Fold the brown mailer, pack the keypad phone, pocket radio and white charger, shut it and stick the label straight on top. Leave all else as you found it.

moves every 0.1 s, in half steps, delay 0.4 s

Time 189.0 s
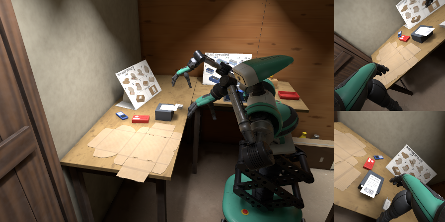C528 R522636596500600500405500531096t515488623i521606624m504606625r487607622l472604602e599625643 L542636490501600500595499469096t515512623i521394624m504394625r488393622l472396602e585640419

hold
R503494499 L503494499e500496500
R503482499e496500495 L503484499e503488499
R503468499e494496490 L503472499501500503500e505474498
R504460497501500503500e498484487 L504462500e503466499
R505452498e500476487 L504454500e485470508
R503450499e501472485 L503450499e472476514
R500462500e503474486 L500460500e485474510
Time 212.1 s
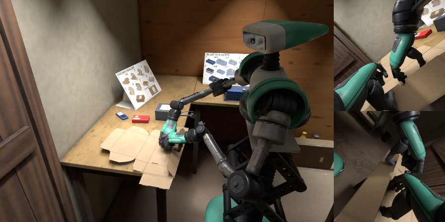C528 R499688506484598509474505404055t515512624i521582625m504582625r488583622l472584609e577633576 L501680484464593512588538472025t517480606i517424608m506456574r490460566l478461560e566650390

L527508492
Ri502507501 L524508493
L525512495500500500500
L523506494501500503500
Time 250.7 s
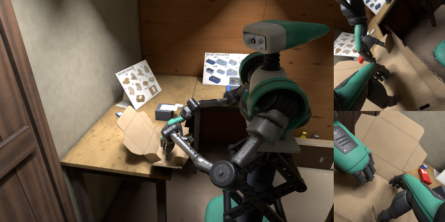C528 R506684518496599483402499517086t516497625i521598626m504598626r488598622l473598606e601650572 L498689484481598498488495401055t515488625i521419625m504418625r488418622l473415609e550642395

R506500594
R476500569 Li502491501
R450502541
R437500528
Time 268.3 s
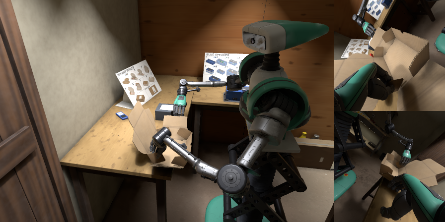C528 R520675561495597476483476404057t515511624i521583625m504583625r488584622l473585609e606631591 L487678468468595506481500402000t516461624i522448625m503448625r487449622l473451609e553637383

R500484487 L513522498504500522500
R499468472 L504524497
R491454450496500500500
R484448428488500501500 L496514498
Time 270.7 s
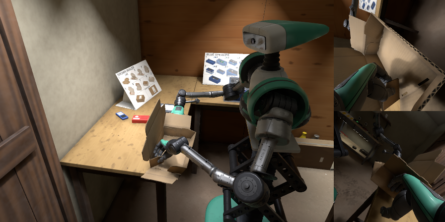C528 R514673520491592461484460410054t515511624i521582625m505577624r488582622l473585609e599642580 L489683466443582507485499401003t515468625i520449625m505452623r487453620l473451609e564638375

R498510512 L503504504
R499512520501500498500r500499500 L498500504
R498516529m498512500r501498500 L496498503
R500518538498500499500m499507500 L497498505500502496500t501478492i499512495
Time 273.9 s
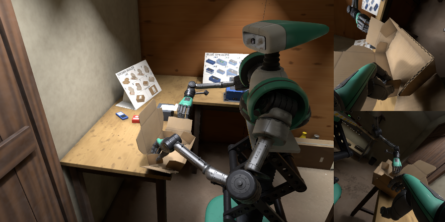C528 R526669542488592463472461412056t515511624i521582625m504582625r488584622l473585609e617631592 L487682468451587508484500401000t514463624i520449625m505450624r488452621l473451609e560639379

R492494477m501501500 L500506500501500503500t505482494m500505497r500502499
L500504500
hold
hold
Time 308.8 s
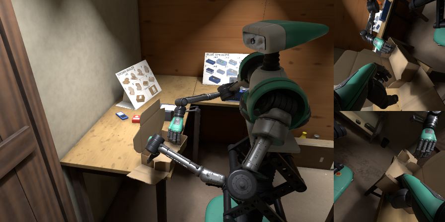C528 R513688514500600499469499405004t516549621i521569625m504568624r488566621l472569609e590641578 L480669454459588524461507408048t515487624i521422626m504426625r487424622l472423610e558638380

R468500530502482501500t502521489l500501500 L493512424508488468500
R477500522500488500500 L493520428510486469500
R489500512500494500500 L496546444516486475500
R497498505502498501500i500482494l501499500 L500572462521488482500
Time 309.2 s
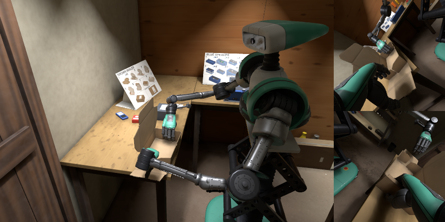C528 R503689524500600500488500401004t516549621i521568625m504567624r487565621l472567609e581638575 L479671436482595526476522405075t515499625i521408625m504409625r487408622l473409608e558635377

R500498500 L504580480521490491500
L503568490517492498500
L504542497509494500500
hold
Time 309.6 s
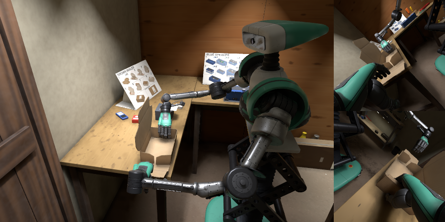C528 R498689529501600499498499400004t516549621i521569625m504567624r487565621l472568609e576636572 L478676421500594535491535407075t515498625i521408625m504409625r487408622l473407608e555634378

hold
hold
L512506511500496500500t500499500i500503500m500502500r500501500l500502501
L526508523500494500500t500496500i500506500m500505500r500504500l500504501
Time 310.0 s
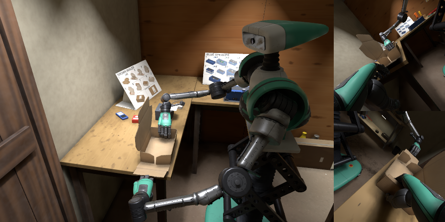C528 R498689529500600500498500400003t516549621i521568625m504567623r487565621l473566609e575636572 L479690419501588547499547412075t515498625i521408625m504409625r487408622l473407608e554638384

L523504528l500504501
L512494529t500496500i500506500m500505500r500504500l500504501e517504489
Rt501520489r501495498 L504478530497500501500t500496500i500504500m500505500r500504500l500504500e508496489
L501460528493502501500t500496500r500504500e505492487
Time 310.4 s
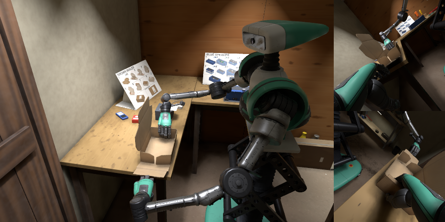C528 R498689529500600500498500400003t516549621i521568625m504567623r487565621l473566609e575636572 L480690420500588547500547412075t515498625i521408625m504409625r487408622l473407608e555639383

L501444528488506501500t500496500r500504500e499486486
L503438529484510500500t500498500i500502500e490482485
L502434535479512500500t500493500i500505500m500501500e481476490
L502436539479514500500t500499500i501500500m500499500
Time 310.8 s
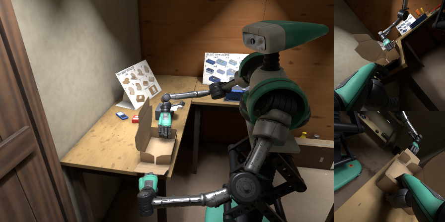C528 R498689529500600500498500400003t516549621i521568625m504567623r487565621l473566609e576636572 L483690425499589546501546411065t515494625i521415625m504415625r487412622l473412609e561641380

L502446542486516501500m501498500
L502454542493516501500m501496500
L505464546500510500500i500499500
L507470549505504498500
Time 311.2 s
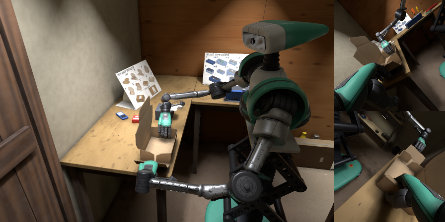C528 R498689529500600500498500400004t516548622i521568625m504566623r488564621l473566609e575636572 L484677432502594534495535406056t515490625i521418625m504419625r487416622l473415609e559637377

L510480549507502499500m500497500
L508484540507500499500
L506492523
hold
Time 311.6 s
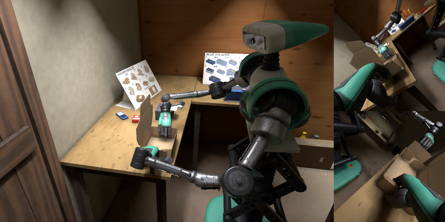C528 R498689529500600500498500400004t516547622i522567625m504566623r488563621l473566609e575636572 L484667441504596528486528405057t515489625i521417625m504418625r487416622l473415609e554634380

Lm499500500
hold
hold
hold
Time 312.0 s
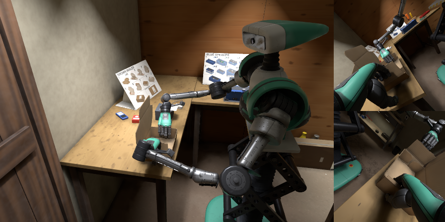C528 R498689529500600500498500400004t516548622i522567625m504566623r488563621l473566609e575636572 L486663449505595532485532406058t515489625i521417625m504416625r487416622l473415609e553636382

L504496518503500499500
L507496538507500499500
L508500552507500499500m501500500
L507504554507500499500
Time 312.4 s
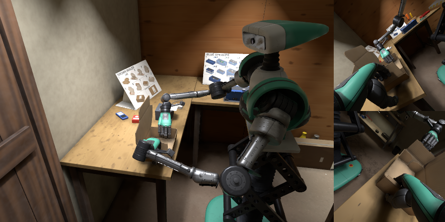C528 R498689529500600500498500400004t516548622i522567625m504566623r488563621l473566609e575636572 L486663449505595532485532407058t515489625i521417625m504416625r487416622l473415609e553636382

L507506551
L507512547
L507518542
L505522537
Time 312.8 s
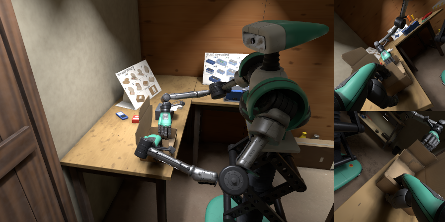C528 R498689529500600500498500400004t516548622i522567625m504566623r488563621l473566609e575636572 L487663457506593536486536408057t515489625i521417625m504417625r487416622l473415609e553638385

L505530532m499500500
L502536526i500497501
L503538520497500501500i500496501
L501536514492500502500
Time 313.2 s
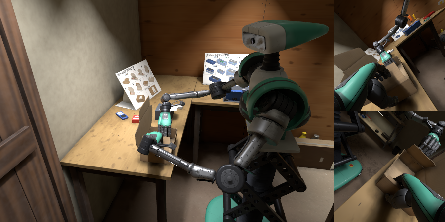C528 R498689529500600500498500400004t516548622i522567625m504566623r488563621l473566609e575636572 L488666467506593537486537408056t515489625i521420625m504417625r487416622l473415609e552641390

L502530508482500504500
L500522504475500505500i500501500m500498501
L499512502480500503500i500501499
hold
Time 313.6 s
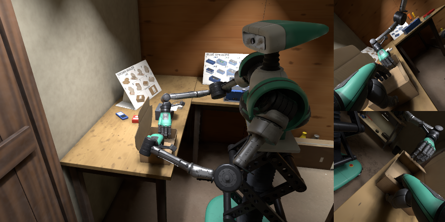C528 R498689529500600500498500400003t516548622i522567625m504566623r488563621l473566609e576636572 L489674472506593536485536408057t515489625i521416626m503418625r487416622l473415609e552643394

Lm501500501
hold
L501502498497500501500t500498500i500503500r500503500l500504500
L502506501490500501500t500495500i500506501r500505500l500506500
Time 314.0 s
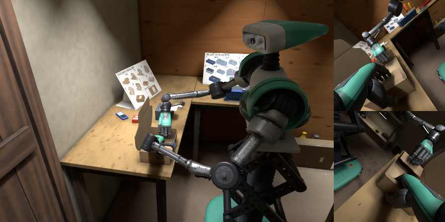C528 R498689529500600500498500400003t516548622i522567625m504566623r488563621l473566609e575636572 L489678473504597523485523404058t515489625i521417626m504417625r487416622l473415609e550642395

L500510504480502503500m500501500l500506500
Rt500521490i499483495m501494498r500495498 L502512505475502505500t500496500i500499500r500505500l500506500
L500512504472500505500t500496500i500498500r500505500l500506500e479484505
L501512503470500504500t500496500r500506500l500506500
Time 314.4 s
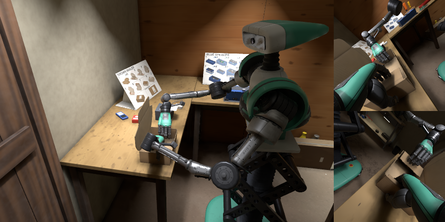C528 R498689529500600500498500400003t516548622i522567625m504566623r488563621l473566609e575636572 L489678472503598522485522404057t515489625i521418625m504416626r487418622l473417609e550642395

Rt500521489i499482494l500498500 L499512502472500505500t500496500r500501500l500506500
L501512503478500504500t500496500l500505500
L500512500480500503500t500496500l500505500
Ri499481494m500493498l500501500 L501512498483500502500t500496500l500505500
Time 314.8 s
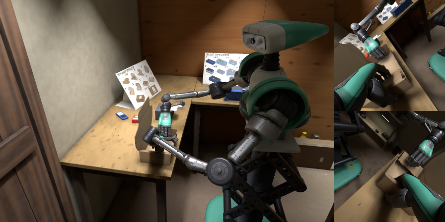C528 R498689529500600500498500400003t516548622i521568625m504566623r488563621l473566609e575636572 L489680473500600503484503401051t515483625i521419626m504417626r487423622l473425609e546639396

L499512497487500502500t500496500l500505500
L499516497497500501500t500496500l500504500
L500518496507500499500t500496500l500505500
L501520494514502496500t500496500l500504500
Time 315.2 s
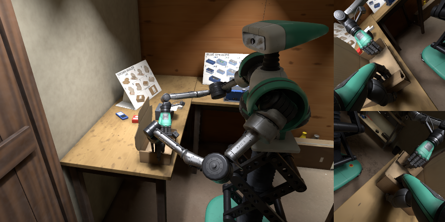C528 R498689529500600500498500400003t516548622i521568625m504566623r488564621l473565609e575636572 L489683472498599486484486402046t515479625i521418626m504417626r487423622l473431609e543637399

Rl500499500 L499518493516504495500t500496500l500499500
L499516493518504496500t500500499l500490501
L498512492518504496500t500493498i500504499m500503499l500484500
L499508493511506497500t500493498i500505499
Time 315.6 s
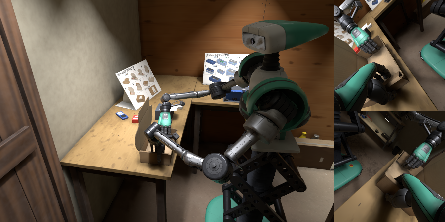C528 R498689529500600500498500400003t516548622i520568625m504566624r488564621l473566609e575636572 L489686472497599487483486402042t515474625i521418626m504417626r487424622l472436609e543638399

L498504495504508500500t500494499r500501500l500494499
L500500496500508500500t500496499m500502500r500502499l500499500
L500500496500508500500t500495499i500504500l500501500
L500500496500506500500t500495499i500506500m500502500
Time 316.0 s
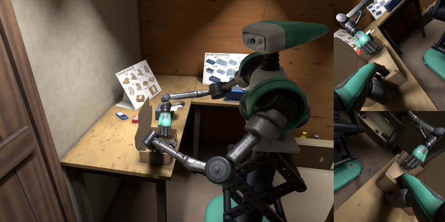C528 R498689529500600500498500400003t516548622i520568625m504566624r488564621l473565609e575636572 L489689471500600499480499402037t515471624i521420625m504418625r487423622l472425610e546640398

Lt500494499i500507500m500502500
L499500497t500494498i500508499l500501500
L499500497t500493498i500508499m500503500r500501500
Lt500492498i500509499l500501500
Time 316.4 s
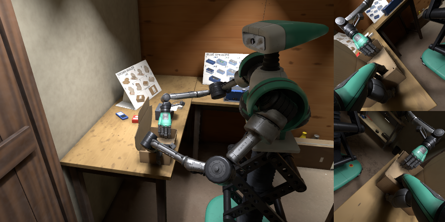C528 R498689529500600500498500400003t516548622i520568625m504566624r488564621l473565609e575636572 L488689470500600500474500403032t516467623i521421625m504420625r487425621l472422609e545640398

Lt501492497m500503499l500501500
Lt501490497i500509499m500503499r500501500
Lt501489496r500502500l500501500
Lt501488496i499509499m500502500l500502500
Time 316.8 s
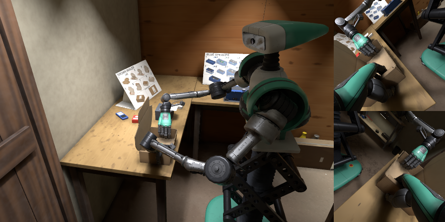C528 R498689529500600500498500400003t516548622i520568625m504566624r488564621l473565609e575636572 L488689469500600500473500404026t516464622i521424625m504423625r487426621l472423609e545639398

Lt501487496m500502500
Lt501486495i499510498m500502500r500502500
Lt502484494i500511497m500503499l500502500
Lt502483493i500512497m500504499
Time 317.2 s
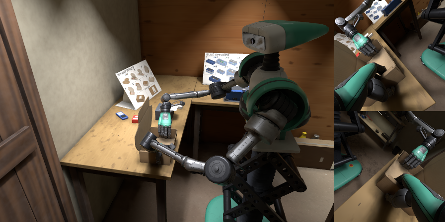C528 R498689529500600500498500400003t516548622i520567625m504566624r488563621l473565609e575636572 L488689469500600500474500404022t516463622i521426625m504426624r487427621l473424609e545639398

Lt502482493i500512497r500502500
Lt502481493i500512498l500502500
Lt502480492i500513498r500502500
Lt502480491i500514497m500504499r501502500
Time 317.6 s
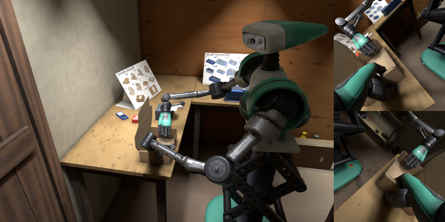C528 R498689529500600500498500400003t516548622i520567625m504566624r488563621l473565609e575636572 L488689469500600500474500404020t515462622i521427625m504428624r487429621l473426609e545639398

Lt502478490i499515496m500505499r501503500l500502500
Lt502477490i499516496
Lt503476489r500503499
Lt503475488i500516496m500504499r500503499l500502500
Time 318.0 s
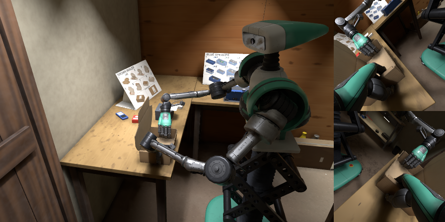C528 R498689529500600500498500400003t516548622i520567625m504565624r488563620l473565609e575636572 L488689469500600500474500404017t516461623i521428625m504429624r487431621l473428609e545639398

Lt503475488i500516496m500505499
Lt504474487
Lt504473486i499516495m500505499r500502500l500501500
hold
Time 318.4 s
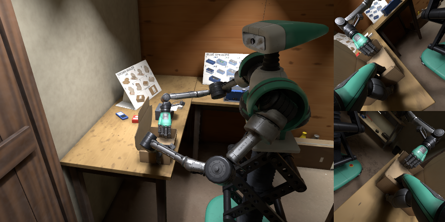C528 R498689529500600500498500400003t516548622i520567625m504565624r488563620l473565609e575636572 L488689469500600500474500404014t515459622i521430625m504431624r488433621l473430609e545639398

hold
Rt501524488i500484494m501494497l500501500 L502498505t503476487i500513496m500503499r500502500l500502500
Lr500502500
L502498501t503475487r500502500
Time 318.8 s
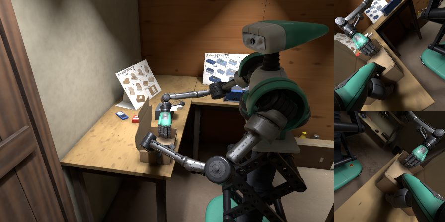C528 R498689529500600500498500400003t516547622i520566625m504565624r488563620l473565609e576636573 L488689469500600500474500404010t515458622i521432625m504433624r488434620l473431609e545639398

L501498498r500502500l500502500
L500498496i499514496m500503499r500502500
Lm500504499r500503499
Li499515495
L500498500i499516495m500505498
hold
